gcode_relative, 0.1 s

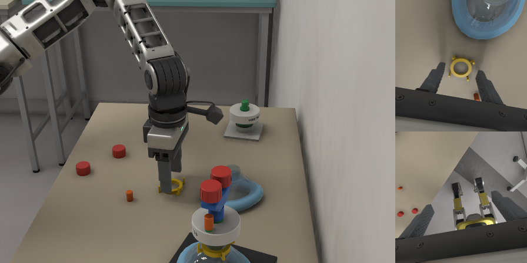R 341 19 274, 0 0 -100, 0 -100 0, 110. L 380 407 30, 0 0 -100, 53 -85 0, 60. Base. Camera 1017 -137 604, -62 60 -50, 70 71 -1

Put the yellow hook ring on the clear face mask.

T2 G91 G1 X0.4 Y0.9 Z-5.6
